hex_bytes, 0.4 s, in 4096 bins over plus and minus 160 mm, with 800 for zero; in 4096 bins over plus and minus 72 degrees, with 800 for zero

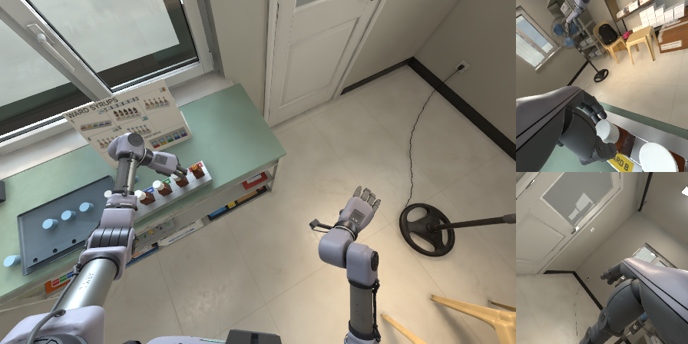R 325 671 142, 42 85 33, 49 -52 70, 96, tips 15 -12 123, 26 105 124, 5 106 125, -16 106 122, -40 102 103. L -352 784 290, 0 100 1, -100 0 10, 44, tips 16 -17 125, 23 -76 125, 5 -76 125, -11 -40 61, -27 -38 56. Base. Camera 916, 0 93 36, 100 0 0

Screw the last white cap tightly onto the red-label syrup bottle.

8008008008008008000008008008008008008008008008008008008008008008008348C261D7FE7FE7548338018018007FB7F37FE8008058008037F6816801804814800800800
